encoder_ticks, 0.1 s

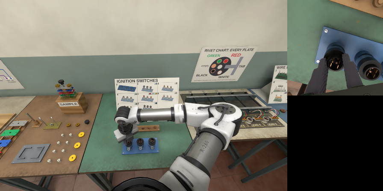R joints 55 93 -105 134 -99 77 -130, 574 66 67, 1 0 -100, 50 -86 0, 26. Torso joints 684. Base. Camera 251 -5 683, 75 -4 -66, -5 -100 0
2668,3102,856,3570,922,2928,566,26,684,0,0,2048

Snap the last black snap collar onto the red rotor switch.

2664,3091,834,3560,905,2918,565,19,682,0,0,2048
